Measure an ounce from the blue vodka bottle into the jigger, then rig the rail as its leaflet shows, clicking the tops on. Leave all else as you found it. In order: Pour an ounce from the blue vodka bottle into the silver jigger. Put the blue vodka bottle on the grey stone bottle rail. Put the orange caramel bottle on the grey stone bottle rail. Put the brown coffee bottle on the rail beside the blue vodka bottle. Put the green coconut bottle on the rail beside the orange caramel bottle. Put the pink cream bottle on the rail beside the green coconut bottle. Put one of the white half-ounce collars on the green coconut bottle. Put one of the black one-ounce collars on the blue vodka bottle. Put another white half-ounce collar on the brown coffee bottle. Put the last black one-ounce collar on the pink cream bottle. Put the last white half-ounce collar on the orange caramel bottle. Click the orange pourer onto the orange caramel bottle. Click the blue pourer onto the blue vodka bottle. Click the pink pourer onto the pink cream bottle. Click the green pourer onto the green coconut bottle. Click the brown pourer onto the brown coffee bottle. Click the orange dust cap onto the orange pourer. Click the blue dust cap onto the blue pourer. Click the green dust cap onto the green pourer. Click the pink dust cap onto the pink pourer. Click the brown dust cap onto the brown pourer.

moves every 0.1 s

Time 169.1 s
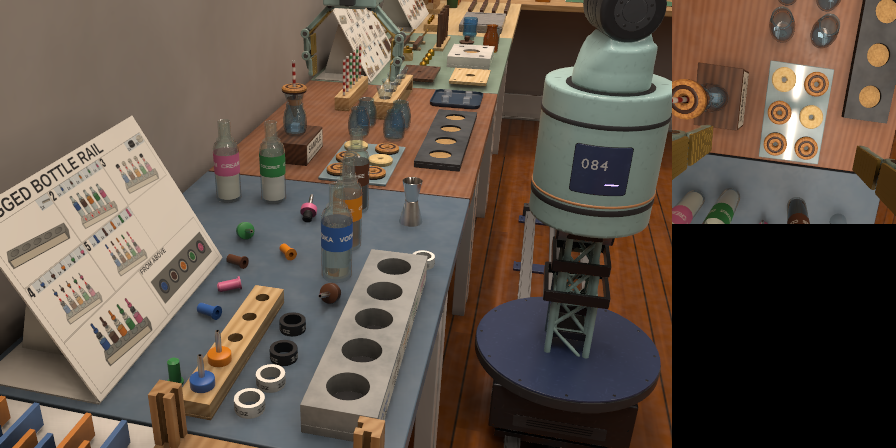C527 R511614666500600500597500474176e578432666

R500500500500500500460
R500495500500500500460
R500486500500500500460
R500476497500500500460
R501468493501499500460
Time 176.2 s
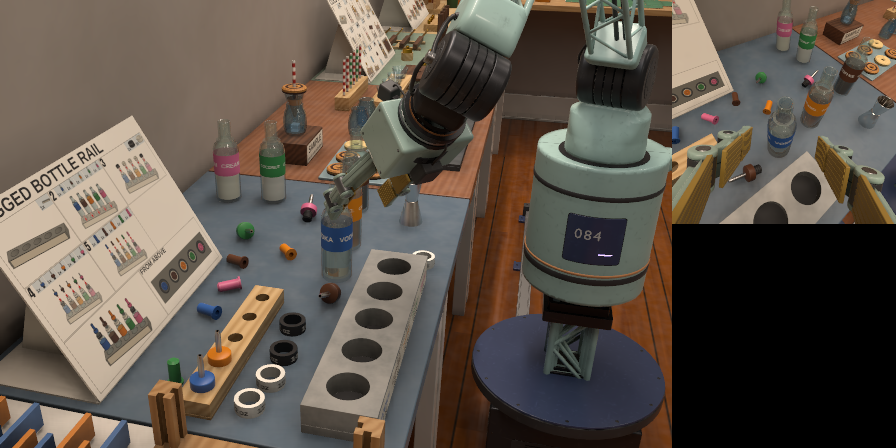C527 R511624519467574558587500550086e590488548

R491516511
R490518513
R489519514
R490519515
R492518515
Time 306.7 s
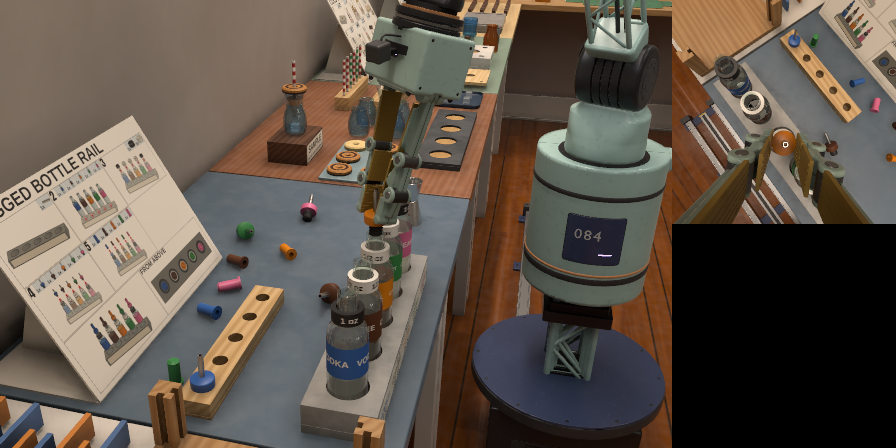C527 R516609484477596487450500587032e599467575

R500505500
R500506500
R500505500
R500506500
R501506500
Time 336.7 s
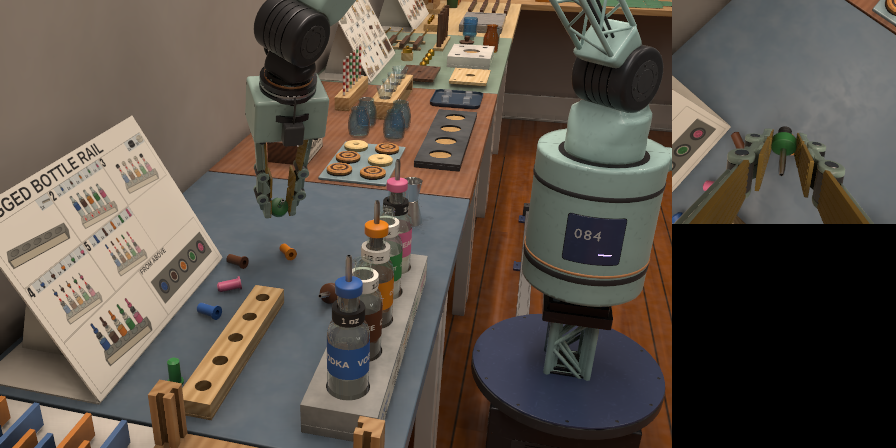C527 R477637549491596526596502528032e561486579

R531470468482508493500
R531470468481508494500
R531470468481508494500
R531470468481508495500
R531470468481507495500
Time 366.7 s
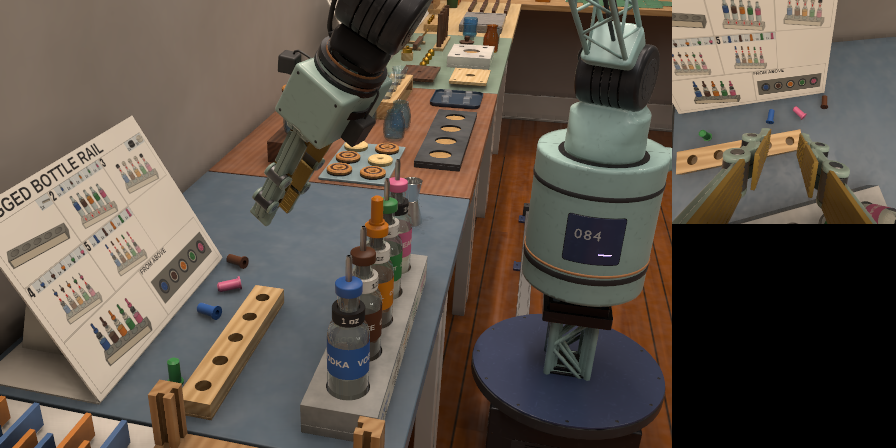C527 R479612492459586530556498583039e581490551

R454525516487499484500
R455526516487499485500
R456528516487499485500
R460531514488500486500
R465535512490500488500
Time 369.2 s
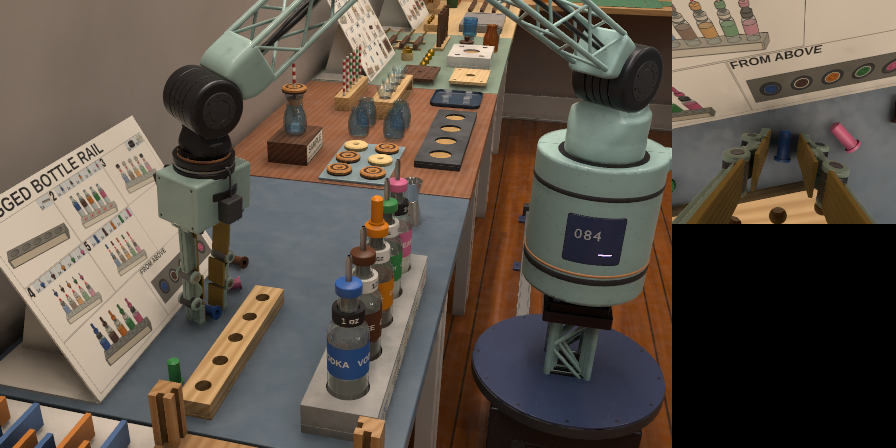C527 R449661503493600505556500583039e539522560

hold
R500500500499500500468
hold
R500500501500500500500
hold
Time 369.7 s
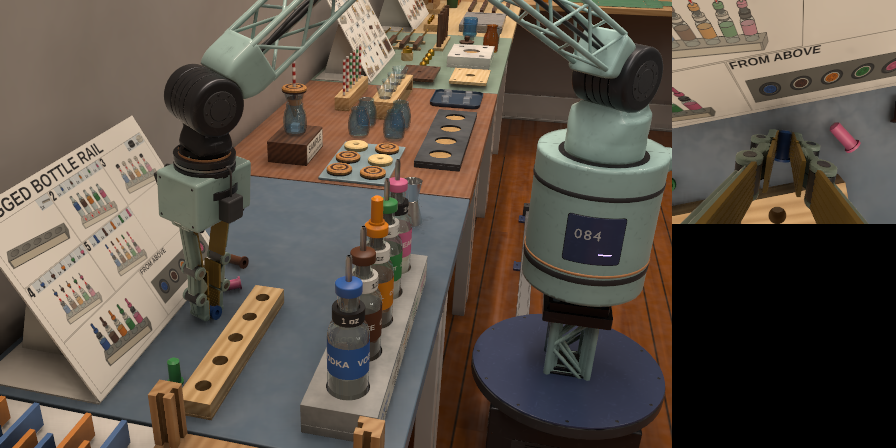C527 R449661503493600505556500583017e539521560

hold
hold
hold
R500494500
R500486500
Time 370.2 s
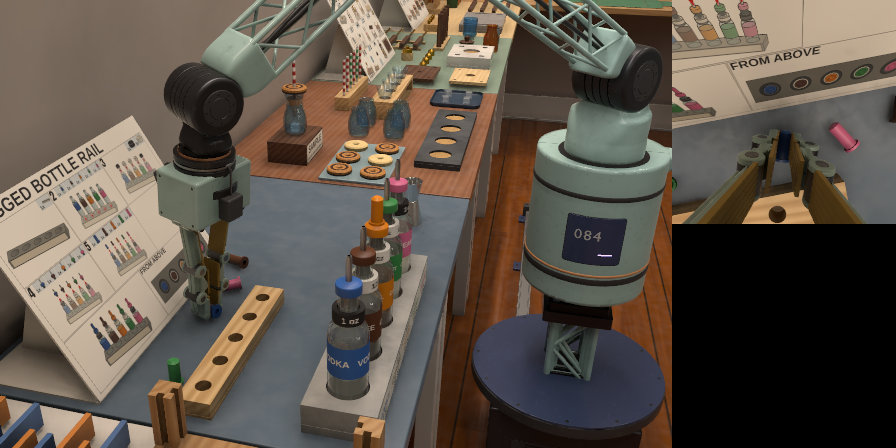C527 R449661503493600505556500583016e539521560

R501472499500500501500
R502460497501500501500
R507452494503499504500
R511452489506499507500
R517454483509498511500
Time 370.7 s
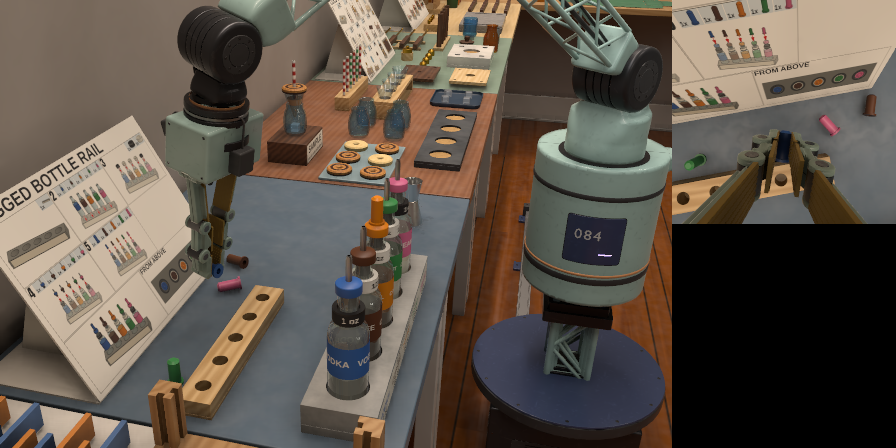C527 R452638499485599508555502584016e548510561

R521457477511498515500
R526464472513497518500
R530469469515496521500
R531473467515496523500
R532475466515497523500
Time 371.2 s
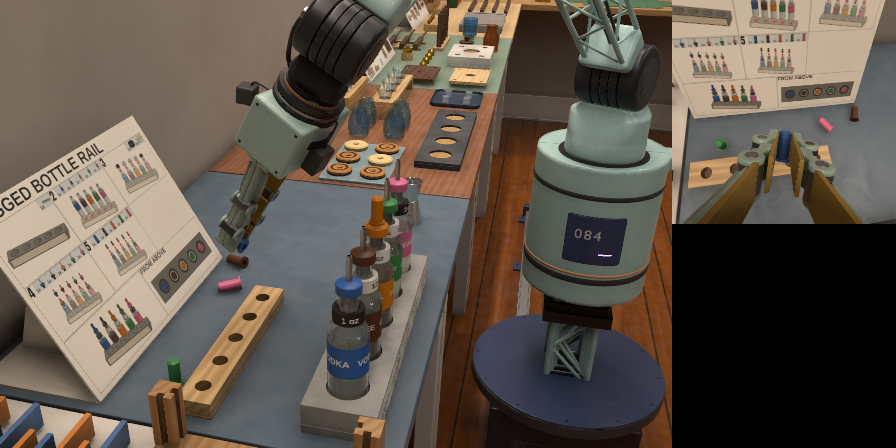C527 R467620485453584526549501587016e572499548

R531476467514497523500
R532477466514496524500
R532476466513496525500
R532477465513496525500
R531477466513497525500
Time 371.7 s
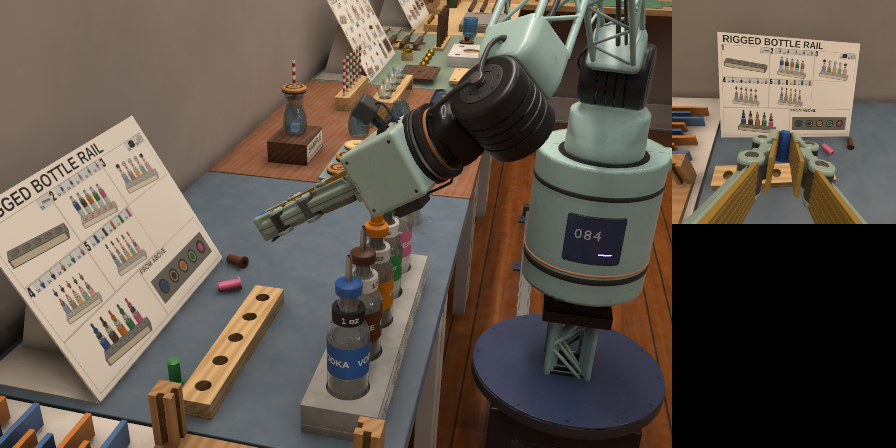C527 R483608468422552536542501591016e593502530

R532476466512497525500
R533476466512497526500
R533476466512496526500
R532478465511496527500
R532480466510497527500
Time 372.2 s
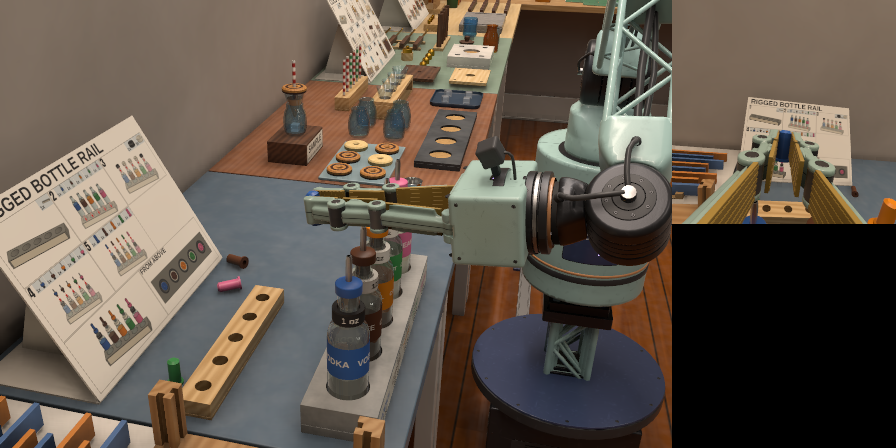C527 R500595451407509535536501593016e608516513

R529491469509497524500
R524505476508497521500
R514516485506498515500
R505520493
R500515499
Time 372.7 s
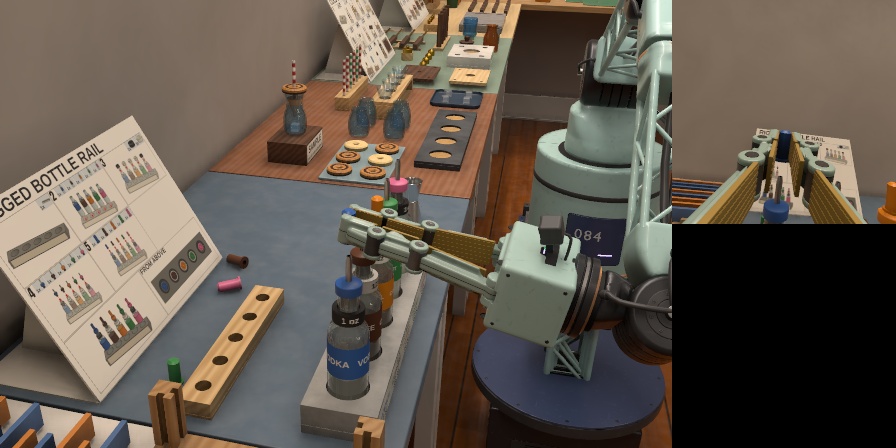C527 R508598442407483533533500594016e611535500

R500507500
hold
hold
hold
R500502500
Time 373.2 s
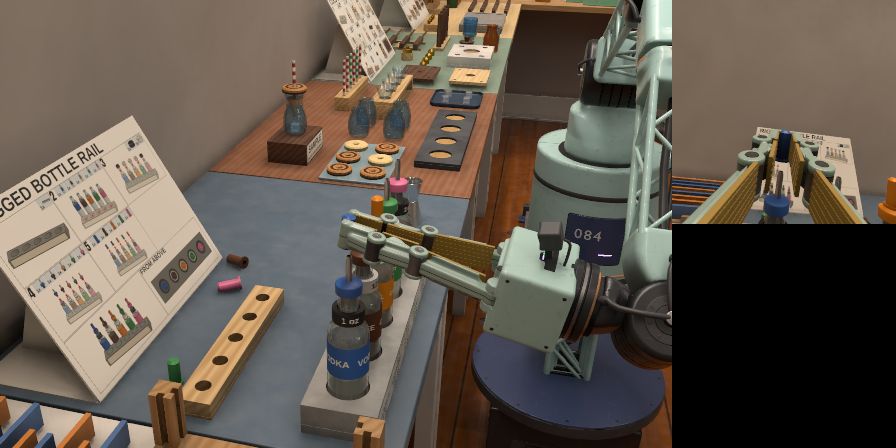C527 R508600442407483532533500594016e611536500

R500505500
R500506500
R501506500
R501505500
R500506500
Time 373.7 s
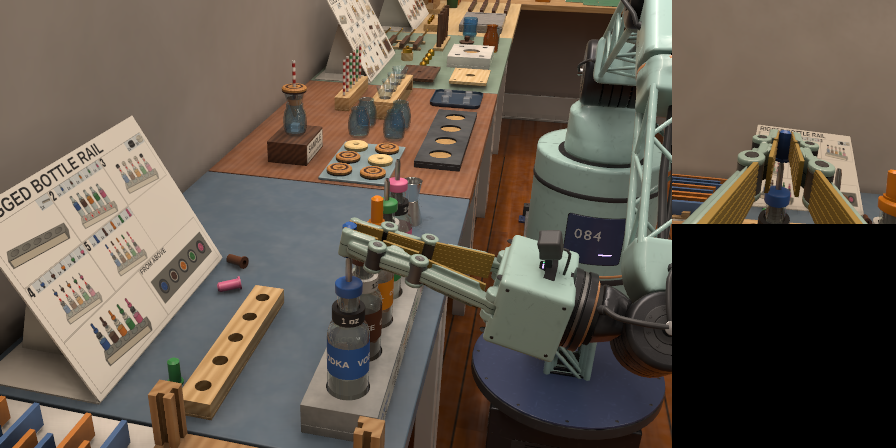C527 R509603442407483532533500595016e611538499

R500506500
R500506500
R500506500
R500506500
R500506500
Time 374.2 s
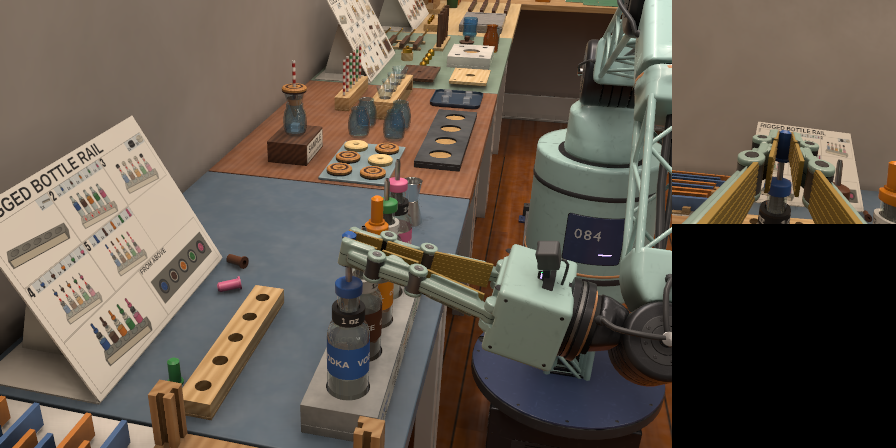C527 R508606442407483532533500594016e611540498

R500506500
R500506500
R500506500
R500506500
R500506500
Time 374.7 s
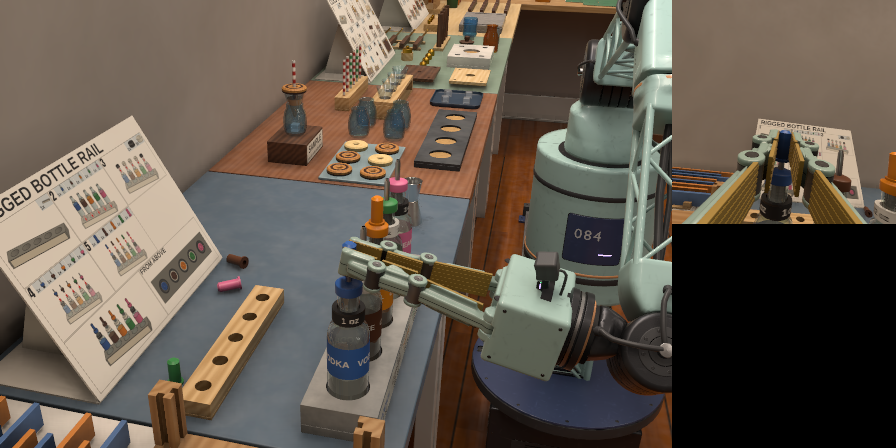C527 R508609442407483532533500594016e611542497

R500505500
R500506500
R500506500
R500506500
R500506500
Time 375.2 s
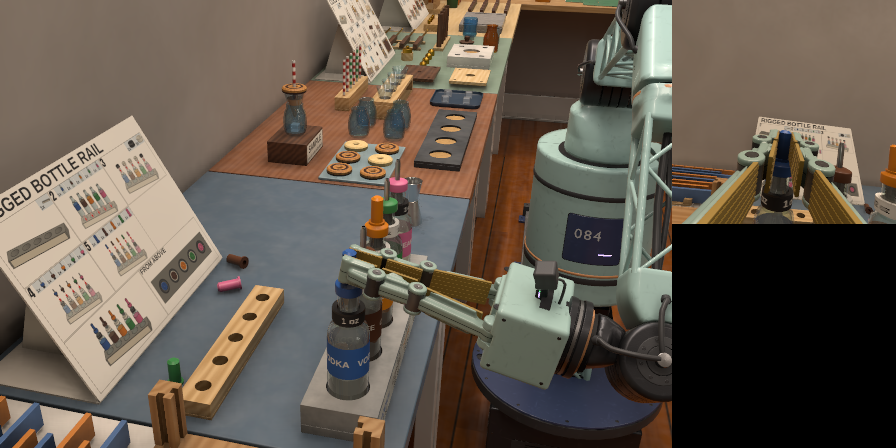C527 R508611442407482532533500594016e610544496

R500507500
R500509500
R500501500500500499500
hold
R500501500
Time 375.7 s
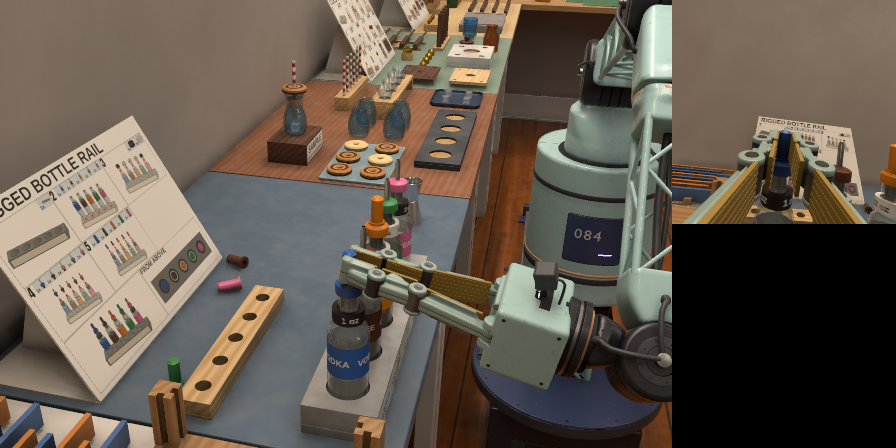C527 R509612442407483532533500595016e610544496

hold
hold
hold
R500501500500500500523
hold
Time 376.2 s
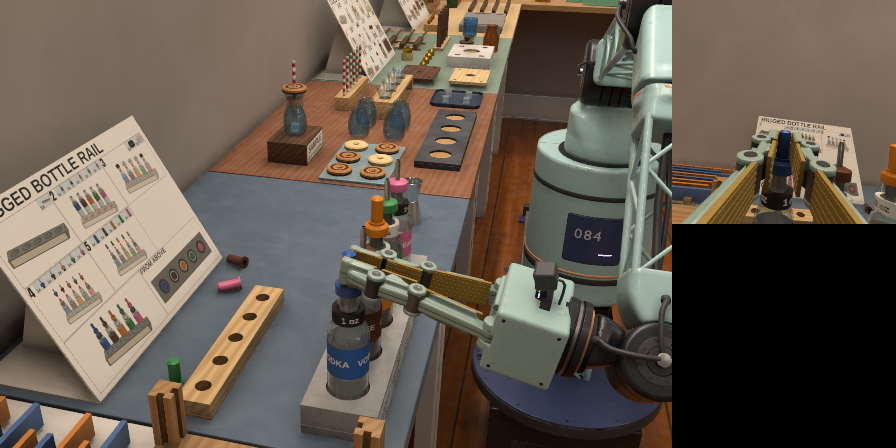C527 R508612442407483532533500594024e610544496

hold
hold
R501499500
R507497497
R514494495
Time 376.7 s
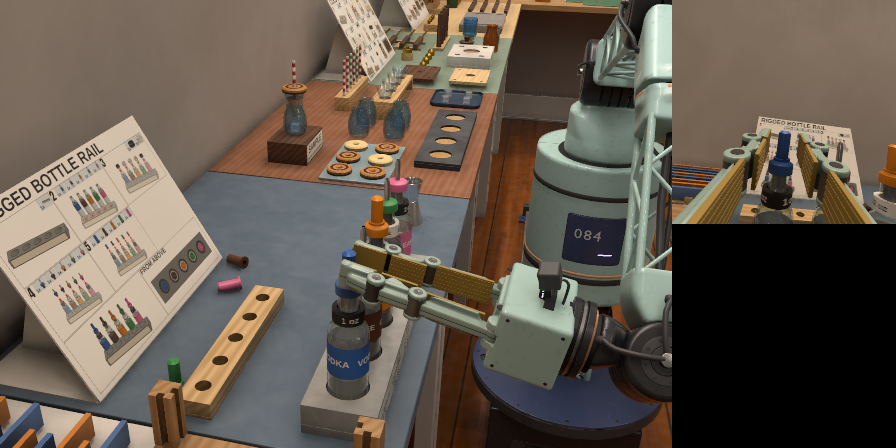C527 R509611442407482532533500595039e611544496

R522486492
R523478492500500499500
R510468497498500496500
R491465503497499492500
R474476509495498485500
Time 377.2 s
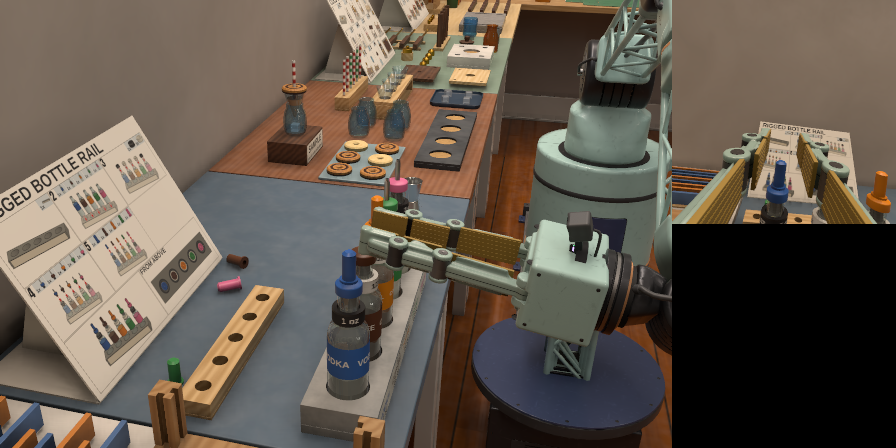C527 R514598440405491531531500595039e617533500

R465492511493496479500
R460503512493495476500
R460508512493495475500
R461510512493495474500
R461509512493495474500
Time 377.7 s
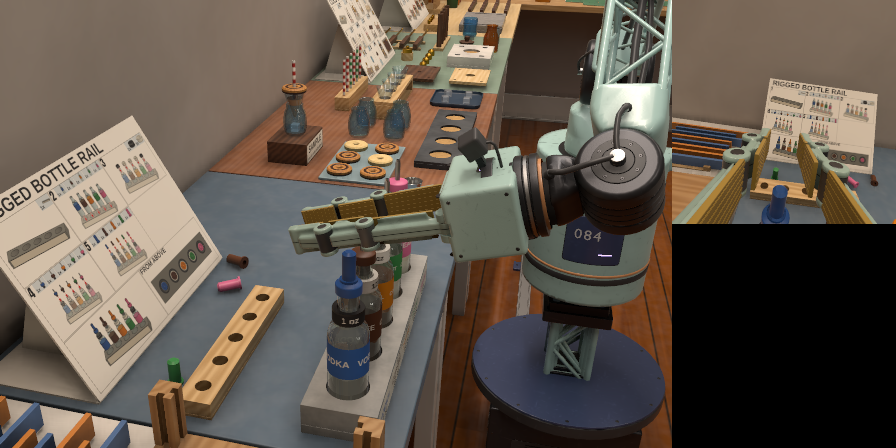C527 R493600446409532524525499597039e607511517

R461510512493494473500
R461511512493494473500
R461509513493494474500
R461510512493494474500
R460510512494494474500
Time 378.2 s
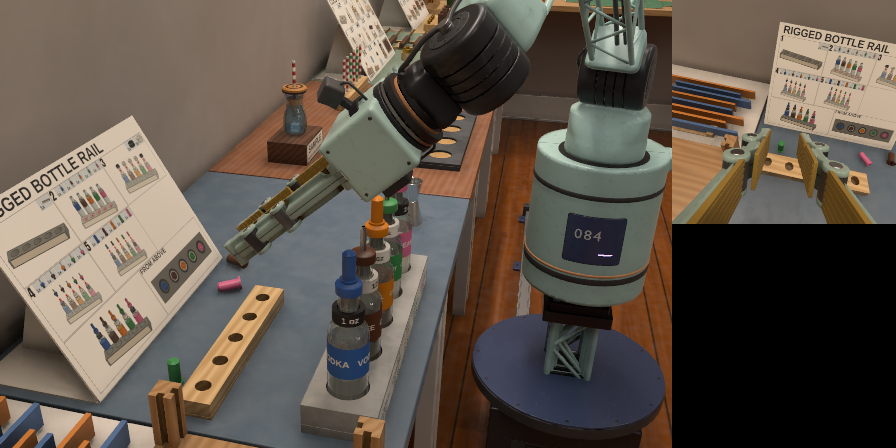C527 R473606453430571514518498598039e590501533

R459511512494494474500
R459516511494494474500
R460521512495494475500
R464530511496495477500
R470538509496496481500
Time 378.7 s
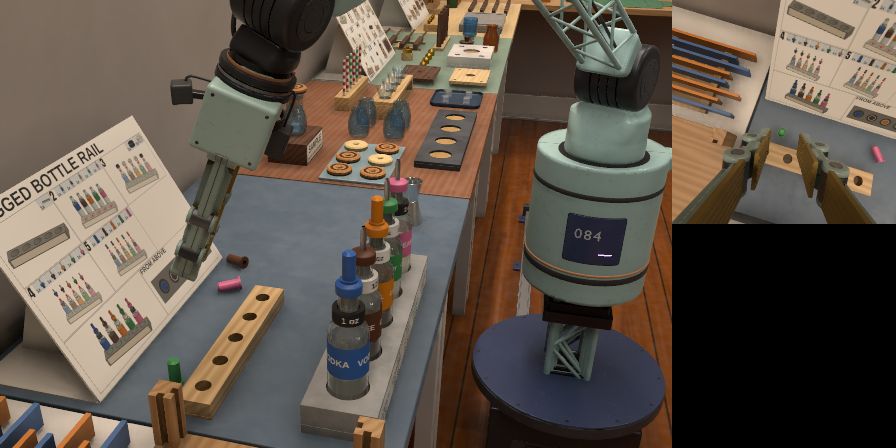C527 R454616458466594504509499600039e563514541

R480546505497497488500
R491550503498498494500
R498550501
R499546501
R498535500
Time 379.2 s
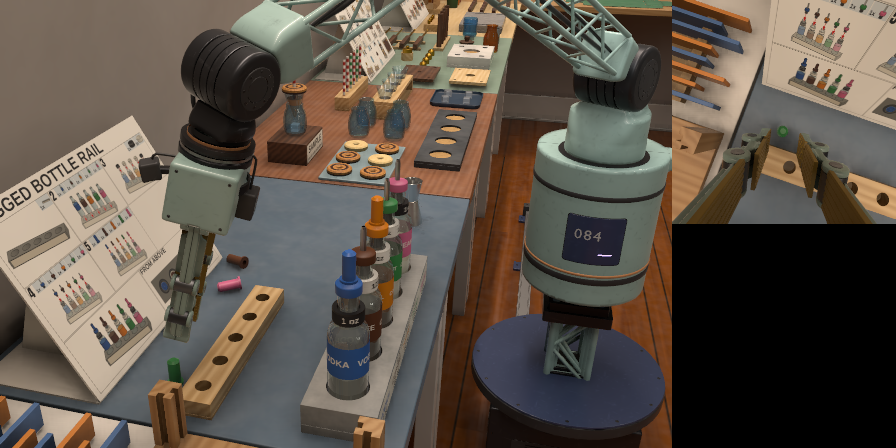C527 R449641459475597502507500600039e551529539

R498523500
R498512500
hold
hold
hold
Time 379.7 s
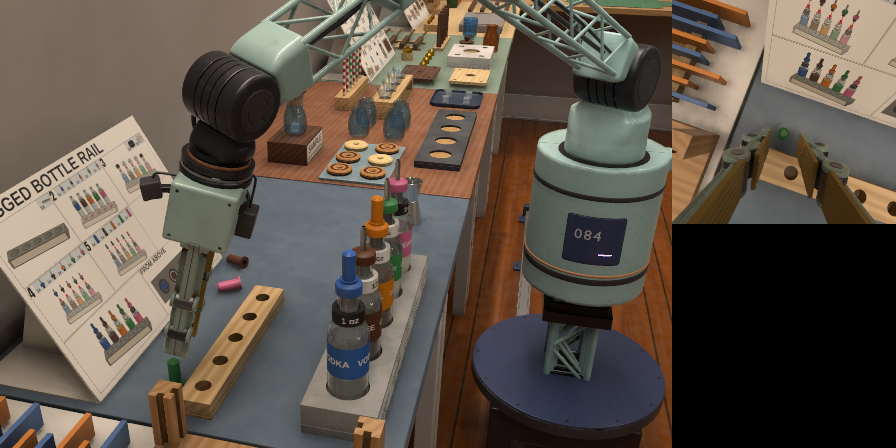C527 R449645459474597502507500600039e550531539

R498508500
R496517500
R494525500
R493525500
R493523500
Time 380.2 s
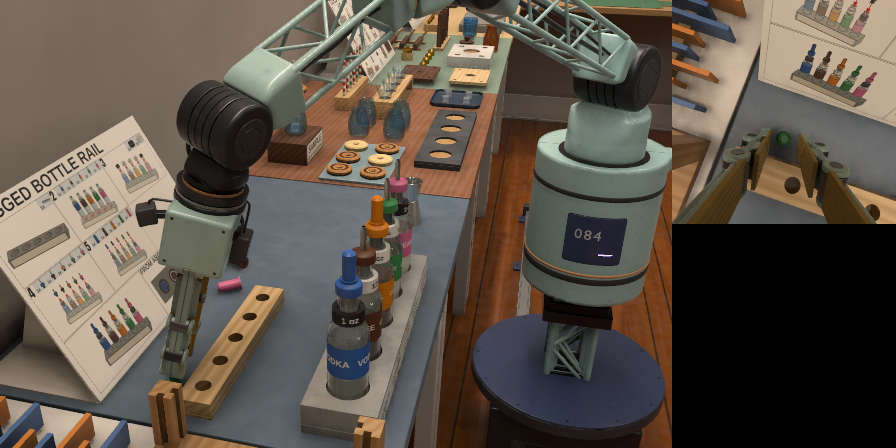C527 R447654459475597502507500600039e548537537

R494519501
R497510501
R499504500
hold
hold
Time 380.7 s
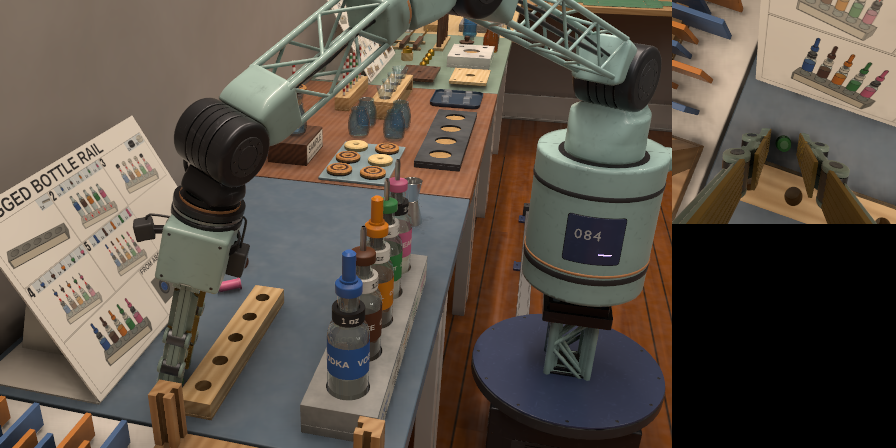C527 R445659459474597502507500600039e546540537

R500500500500500500468
hold
hold
hold
hold
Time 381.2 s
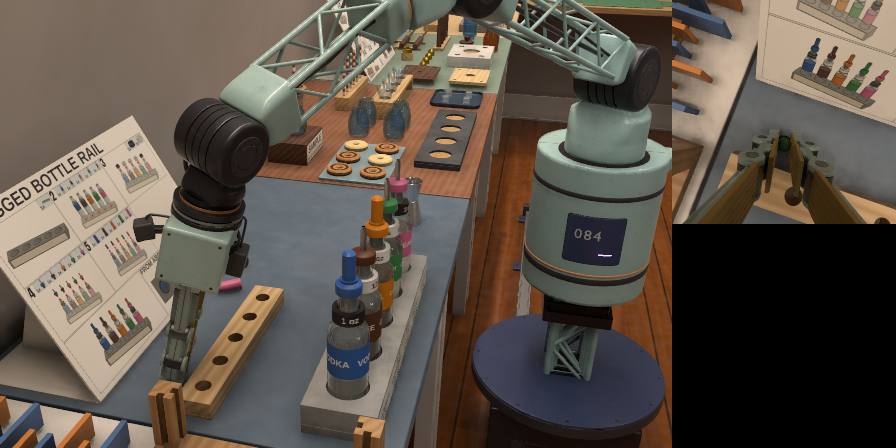C527 R445659459474597502507500600015e546540537

hold
R500498500
R500492500
R500484500
R502471502
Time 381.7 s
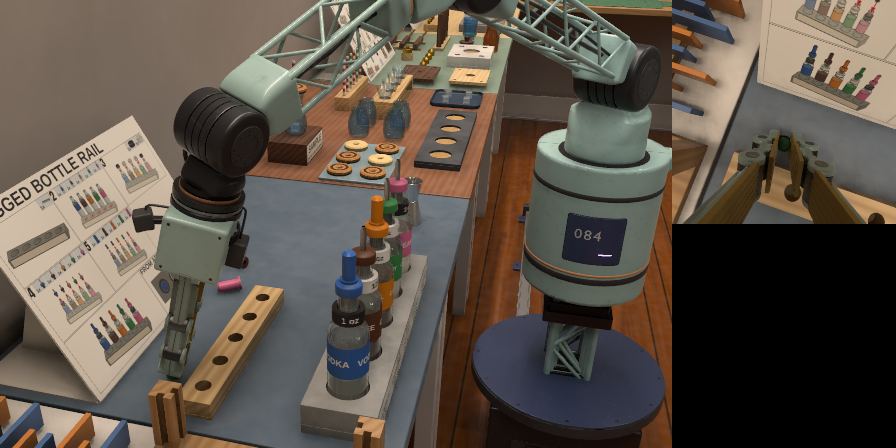C527 R445656459474597502507500600015e547538537

R506462504
R513457507
R519460510
R525464514
R531468518
